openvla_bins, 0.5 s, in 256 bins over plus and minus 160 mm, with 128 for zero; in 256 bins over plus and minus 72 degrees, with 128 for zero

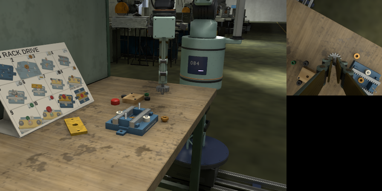R 80 -73 1096, 0 95 32, -6 32 -95, 11. Base. Camera 401, 1 -96 -30

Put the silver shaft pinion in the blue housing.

58 147 44 128 122 126 0 128 128 128
